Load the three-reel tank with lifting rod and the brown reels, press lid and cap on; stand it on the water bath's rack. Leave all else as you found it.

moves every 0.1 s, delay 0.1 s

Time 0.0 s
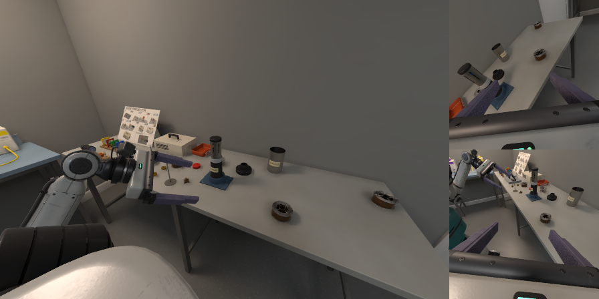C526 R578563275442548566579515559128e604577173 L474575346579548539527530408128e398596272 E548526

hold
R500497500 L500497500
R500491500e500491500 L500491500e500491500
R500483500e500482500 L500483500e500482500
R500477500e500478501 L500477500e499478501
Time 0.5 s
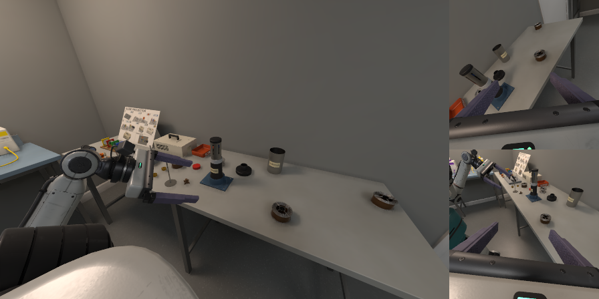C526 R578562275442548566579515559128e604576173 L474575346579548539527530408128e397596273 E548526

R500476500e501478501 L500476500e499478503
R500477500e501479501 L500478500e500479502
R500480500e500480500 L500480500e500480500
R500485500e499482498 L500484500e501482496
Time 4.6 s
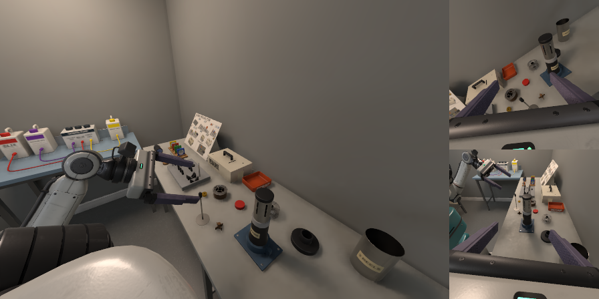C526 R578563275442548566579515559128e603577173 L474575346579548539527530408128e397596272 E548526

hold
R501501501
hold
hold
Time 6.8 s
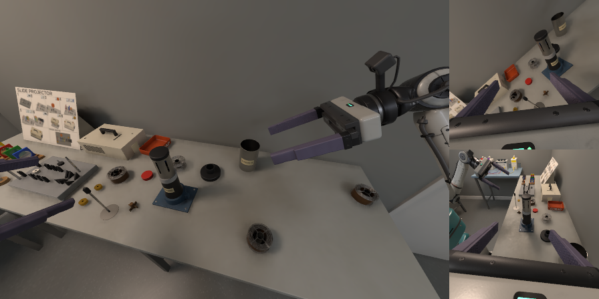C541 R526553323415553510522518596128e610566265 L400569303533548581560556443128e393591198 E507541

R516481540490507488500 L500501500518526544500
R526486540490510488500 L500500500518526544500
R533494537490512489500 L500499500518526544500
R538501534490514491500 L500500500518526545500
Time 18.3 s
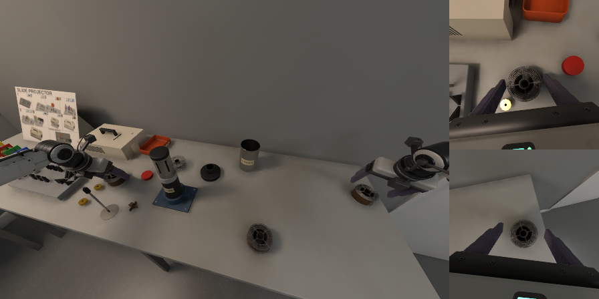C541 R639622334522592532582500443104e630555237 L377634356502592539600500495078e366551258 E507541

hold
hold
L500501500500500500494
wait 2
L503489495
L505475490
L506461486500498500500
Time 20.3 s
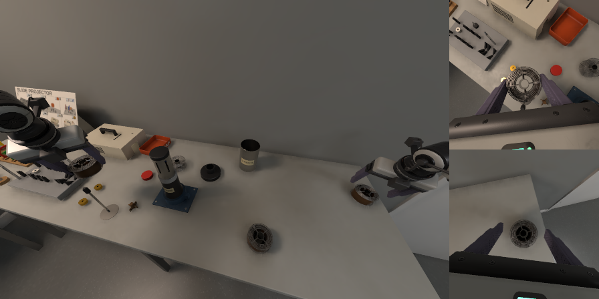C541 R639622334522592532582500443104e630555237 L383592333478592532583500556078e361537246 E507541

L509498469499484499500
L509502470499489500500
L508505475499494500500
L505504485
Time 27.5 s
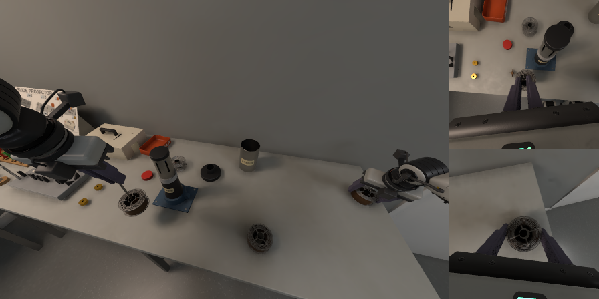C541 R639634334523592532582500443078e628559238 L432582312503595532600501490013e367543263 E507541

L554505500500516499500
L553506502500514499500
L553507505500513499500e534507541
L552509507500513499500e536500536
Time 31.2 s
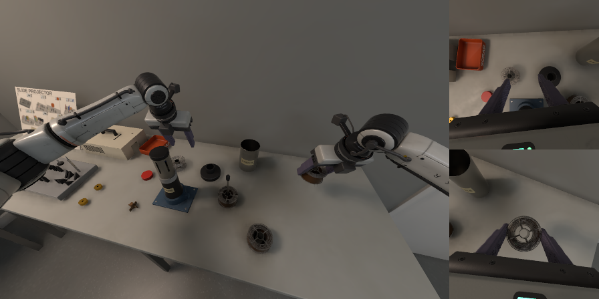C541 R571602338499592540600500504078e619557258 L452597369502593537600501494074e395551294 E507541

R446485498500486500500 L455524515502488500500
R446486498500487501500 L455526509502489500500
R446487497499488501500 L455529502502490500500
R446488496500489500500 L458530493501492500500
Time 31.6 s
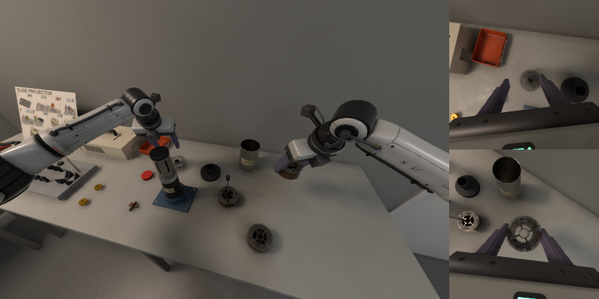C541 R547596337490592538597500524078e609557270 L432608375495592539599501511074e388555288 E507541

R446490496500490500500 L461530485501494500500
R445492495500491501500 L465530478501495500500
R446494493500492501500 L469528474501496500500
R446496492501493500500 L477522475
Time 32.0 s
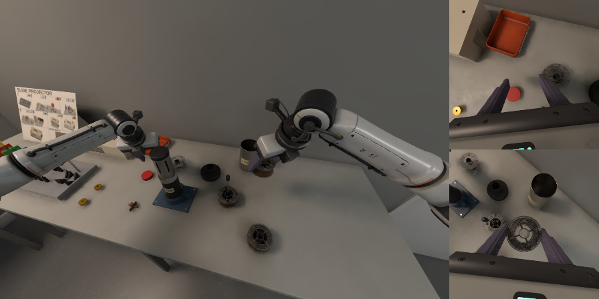C541 R523592335485592536592500538078e595556281 L415621367491591540598500520074e378557276 E507541

R448498491501495500500 L485516480
R458501492500497501500 L492509489
R471502494
R485501496
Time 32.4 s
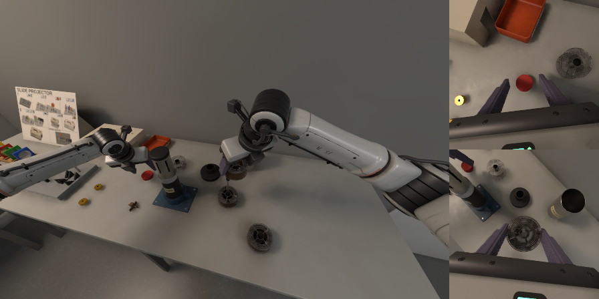C541 R503592332483592535590500544078e581556288 L409627361491591540598500521074e374557271 E507541

L501499500
hold
hold
R500509501
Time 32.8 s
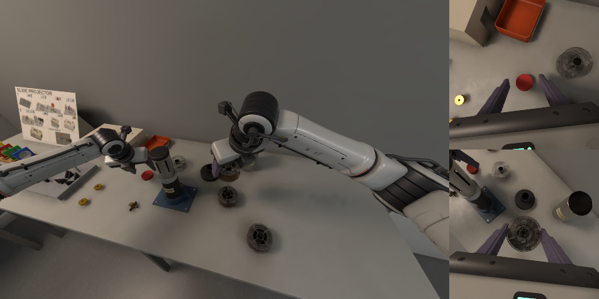C541 R500592331482592535590500544078e580556288 L409627361491591540598500521074e374557271 E507541

R499518501500500499500
R500528501
R500534501
R500541500
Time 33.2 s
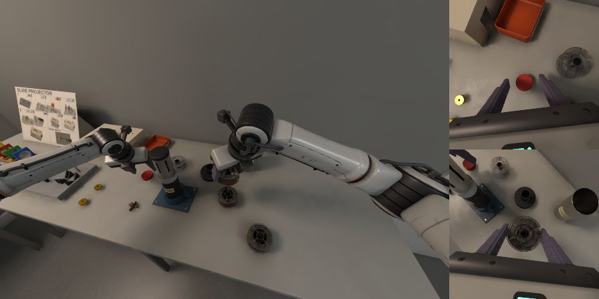C541 R500601331483592535590500544078e581561286 L409627361491591540598500521074e374557271 E507541

R500543500
R501538500
R501529500
R500519500
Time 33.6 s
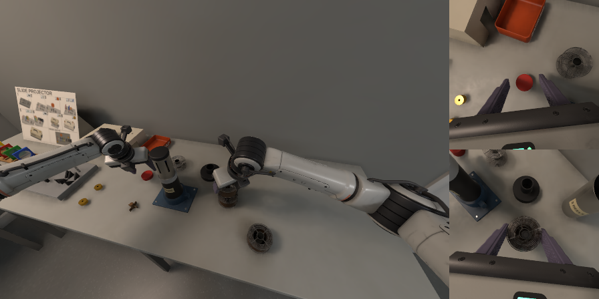C541 R500619332483592535590500544078e582569283 L409627361491591540598500521074e374557271 E507541

R500512500500500500524
R500505500
hold
hold
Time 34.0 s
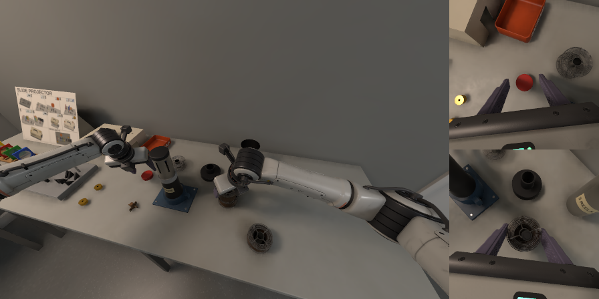C541 R500623332483592536590500544099e582570282 L409627361491591540598500521074e374557271 E507541

hold
hold
R505494490
R511487479
R519485469499502500500
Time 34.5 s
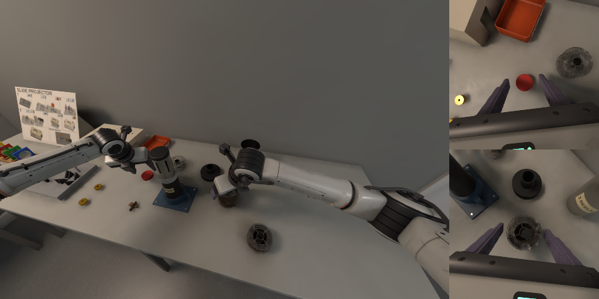C541 R502621329483592535590500544102e585570281 L409627361491591540598500521074e374557271 E507541

R526488461499503500500
R530493458499504499500
R531499457498504499500
R531505458498503499500
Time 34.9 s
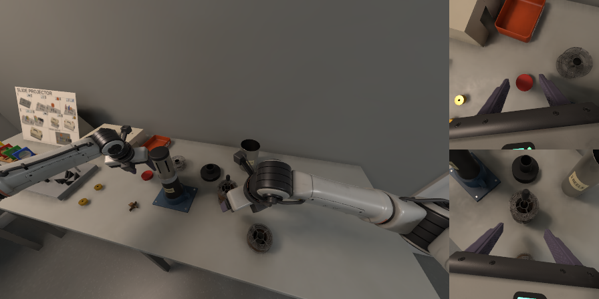C541 R513617312485592536592500540102e597570274 L409627361491591540598500521074e374557271 E507541

R530510460498502499500
R524512468
R517511478499501500500
R509507489
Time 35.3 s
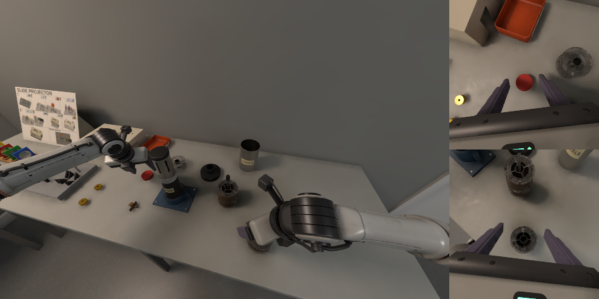C541 R524621296486593535593500538102e608572263 L409627361491591540598500521074e374557271 E507541

hold
hold
hold
hold
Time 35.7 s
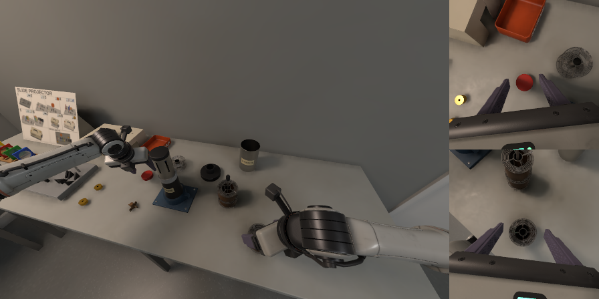C541 R526622294486593534593500537102e609572262 L409627361491591540598500521074e374557271 E507541

R500508500
R499516500
R499521500
R499522500500500500471
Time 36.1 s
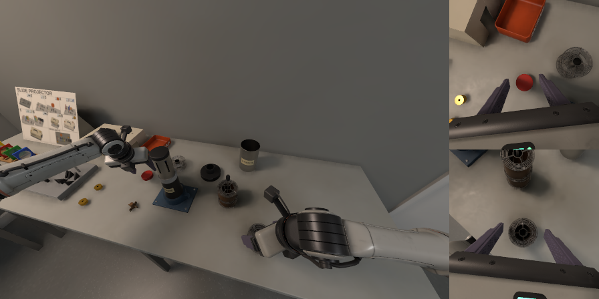C541 R525627295486593534593500537102e609575261 L409627361491591540598500521074e374557271 E507541

R500519501
R500515501
R499509500
hold
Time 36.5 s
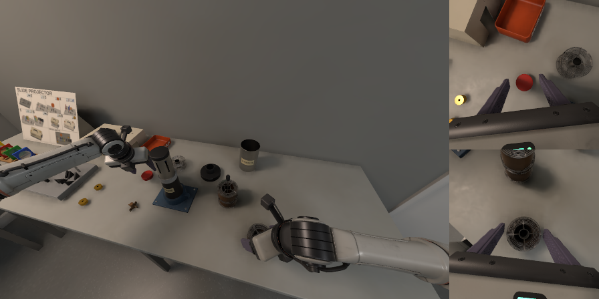C541 R525634295486593534593500537077e608577259 L409627361491591540598500521074e374557271 E507541

R500501499
hold
R500501499500500500496
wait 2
R497490504
R493477509e493491517
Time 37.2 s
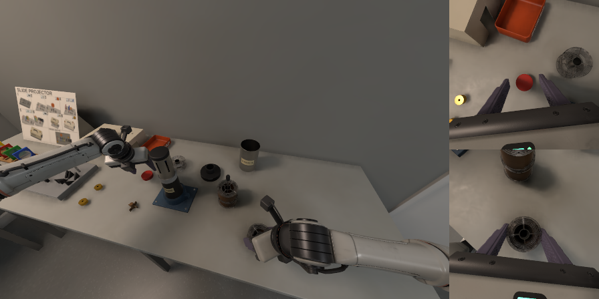C541 R525633296486593534593500537077e608577259 L409627361491591540598500521074e374557271 E507541

R489463514e488485525
R488456517
R487454519500499500500
R486455521
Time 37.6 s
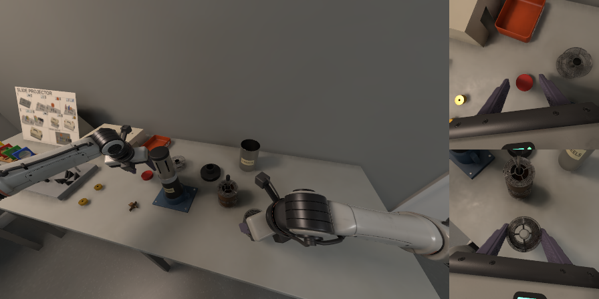C541 R520615303486593534593500538077e602570271 L409627361491591540598500521074e374557271 E507541

R484456523500499500500
R482458524500498500500
R481462528501497500500
R479467531501497500500
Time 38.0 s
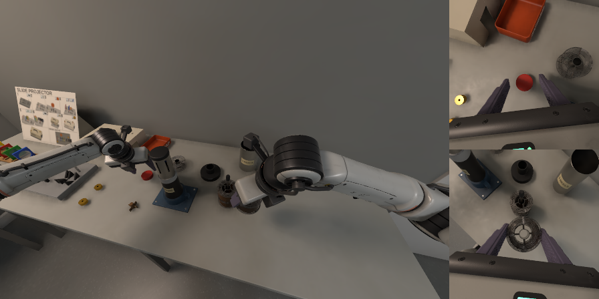C541 R512597313485593533591500540077e592560282 L409627361491591540598500521074e374557271 E507541

R476477536500497500500
R474488538501497500500
R478499532501498501500
R485505523
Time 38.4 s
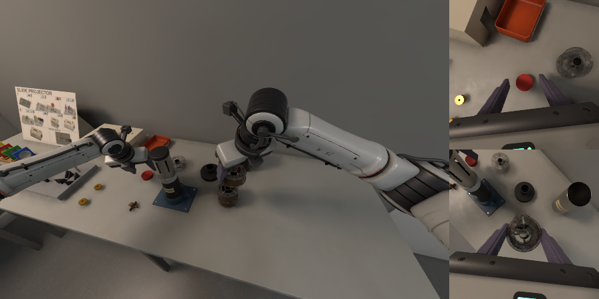C541 R502591328484593532590500544077e581554288 L409627361491591540598500521074e374557271 E507541

R493504512
R498502504
hold
hold
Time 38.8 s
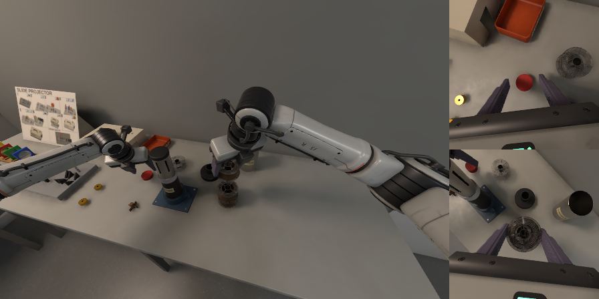C541 R500592332484593533590500544077e579555289 L409627361491591540598500521074e374557271 E507541

R501509499
R501518499
R501527499
R500533499
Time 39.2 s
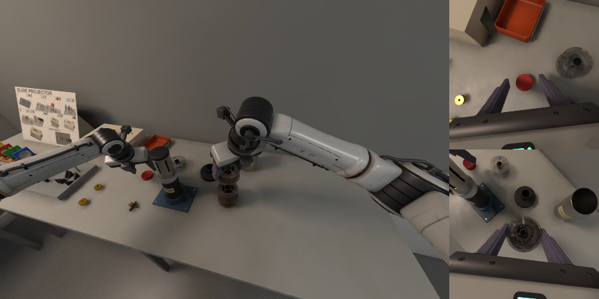C541 R500599331484593533590500544077e580558287 L409627361491591540598500521074e374557271 E507541

R500533500
R500528500501500500500
R500520500
R500512500500500500525
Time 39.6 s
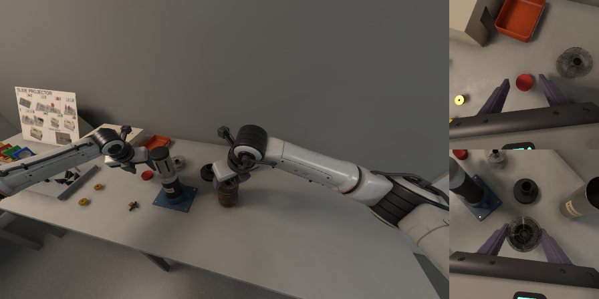C541 R500612331484593534590500544077e581564285 L409627361491591540598500521074e374557271 E507541

R500506500
hold
hold
hold
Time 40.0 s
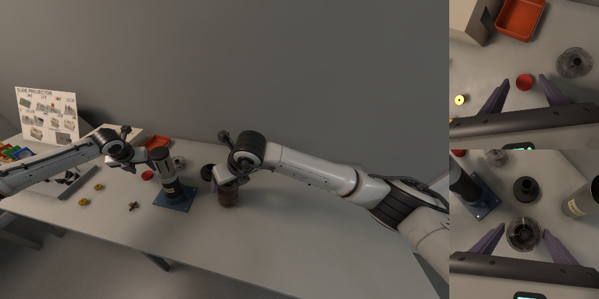C541 R500613331484593533590500544102e581565285 L409627361491591540598500521074e374557271 E507541

hold
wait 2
R501490500501500500500
R501479499501500501475
R501476498501500501500
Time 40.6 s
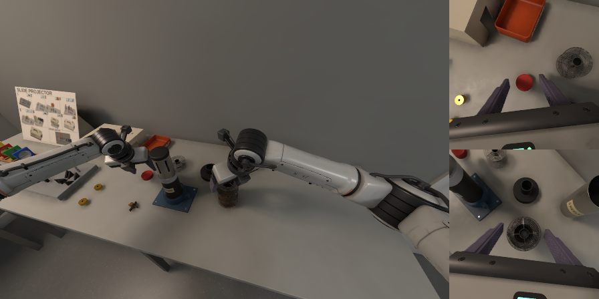C541 R500609331483592534590500544102e581563285 L409627361491591540598500521074e374557271 E507541

R500480498501500501500
R500488499501500500500
R500496500
hold
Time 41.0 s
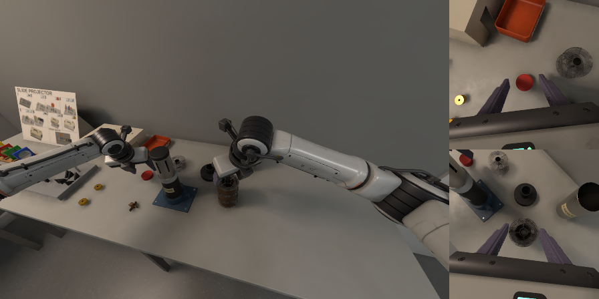C541 R500603331483592536590500544077e582561286 L409627361491591540598500521074e374557271 E507541

R500500500500500500460
R500501500500500500460
R500501500500500500474
hold
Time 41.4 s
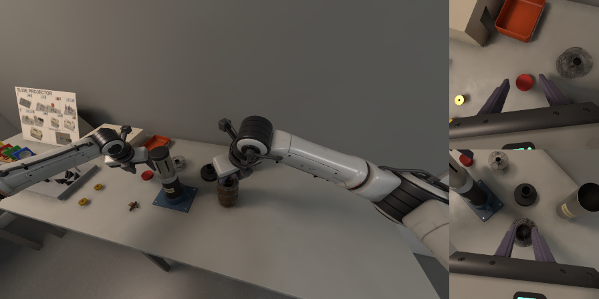C541 R500603331483592536590500544037e582561286 L409627361491591540598500521074e374557271 E507541

hold
hold
hold
hold
R500500500500500500477
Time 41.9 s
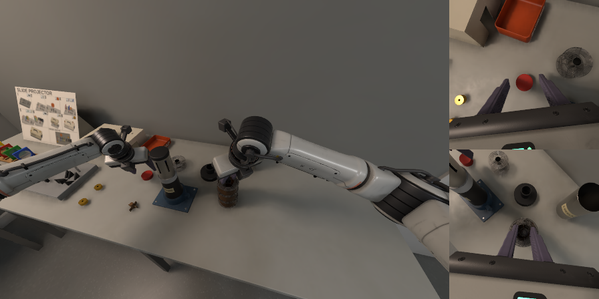C541 R500603331483592536590500544030e582561286 L409627361491591540598500521074e374557271 E507541

hold
R500501500
hold
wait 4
R503489505
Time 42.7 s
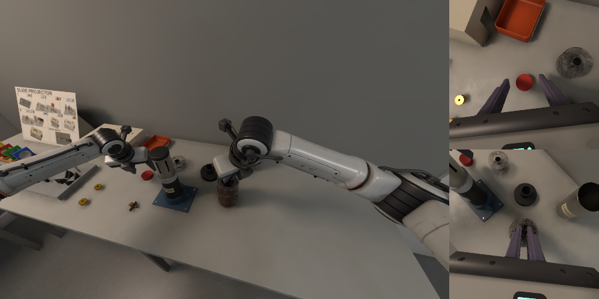C541 R500603331483592536590500544013e582561286 L409627361491591540598500521074e374557271 E507541

R507476510
R510463516501501500500
R512458519501503500500
R513457521501504501500
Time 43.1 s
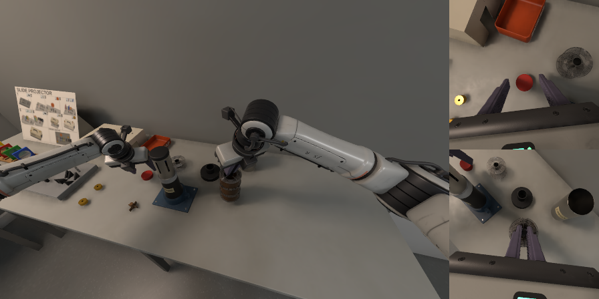C541 R504592336483592535590500543013e582553288 L409627361491591540598500521074e374557271 E507541

R514459523501506501500
R516462525501508500500
R517464527501509500500
R518468530501511500500
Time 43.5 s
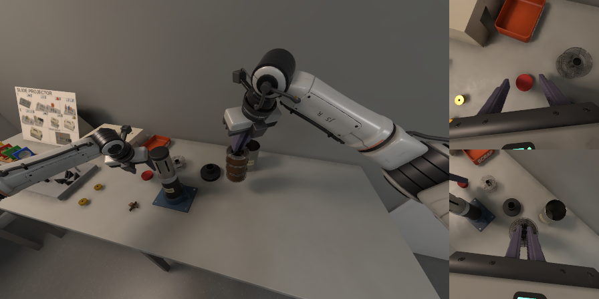C541 R511575346487592537594500534013e580543290 L409627361491591540598500521074e374557271 E507541

R519472532500511500500
R517481529501509500500
R512489523501506500500
R507496513
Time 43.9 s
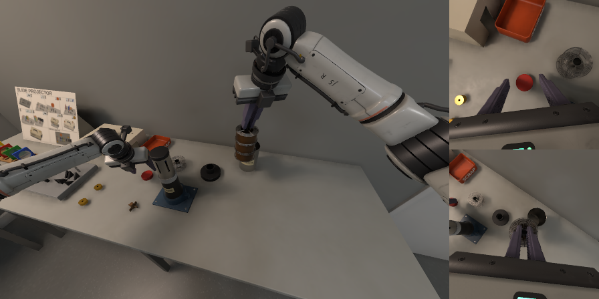C541 R518565359492592538598500520013e577535291 L409627361491591540598500521074e374557271 E507541

hold
R500499500
hold
R501499502
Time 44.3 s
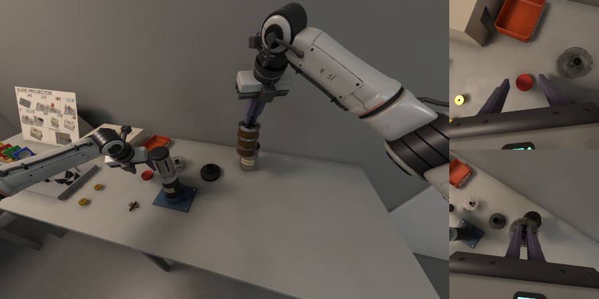C541 R519565361493592539598500519013e576535291 L409627361491591540598500521074e374557271 E507541

R505499511
R509500522501500500500
R513501531
R515502534
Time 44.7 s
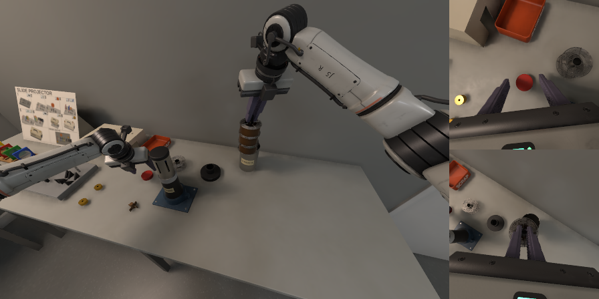C541 R522565368492592539598500519013e574533292 L409627361491591540598500521074e374557271 E507541

R511505525
R505508513
R502510505
R501510501
